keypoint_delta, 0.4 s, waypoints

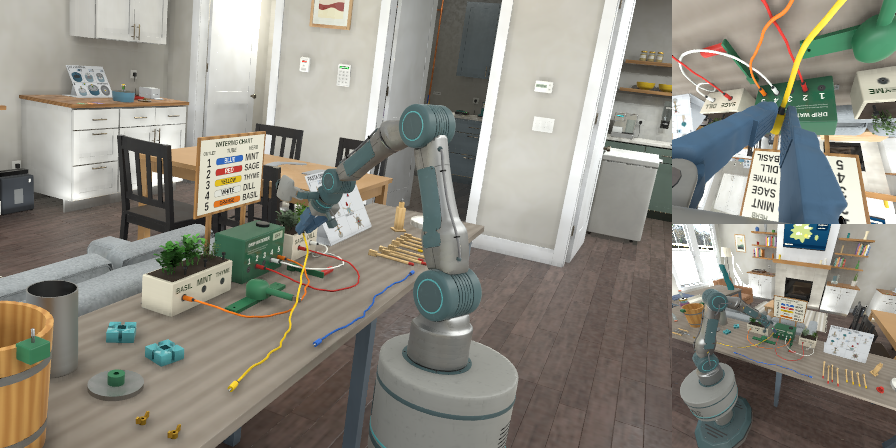R -53 534 1935, -40 76 51, -84 -8 -53, 10. Base. Camera 743, 3 25 97, 99 -11 0

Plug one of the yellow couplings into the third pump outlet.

R446561578522535442546542443 B500500500
